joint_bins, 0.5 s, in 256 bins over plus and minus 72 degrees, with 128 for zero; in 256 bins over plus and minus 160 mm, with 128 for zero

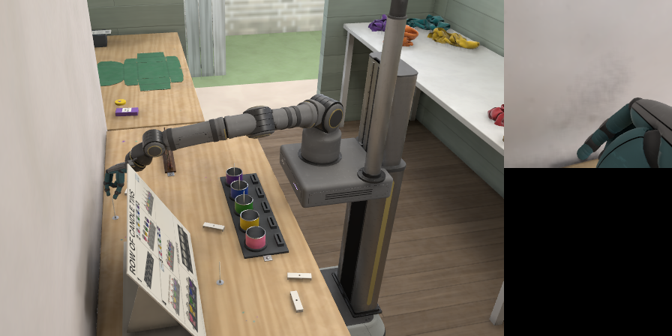R joints -28 78 -56 38 42 39 58, 751 100 90, 30 30 -91, 71 -70 0, 6, tips 13 26 105, 13 53 105, 5 37 62. Torso joints 587. Base. Camera 619 1413 971, -19 -83 -53, -98 21 1

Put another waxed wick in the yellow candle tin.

128 131 129 128 128 125 129 21 128 128 128 128 128 128 128 128 128 128 128 128 128
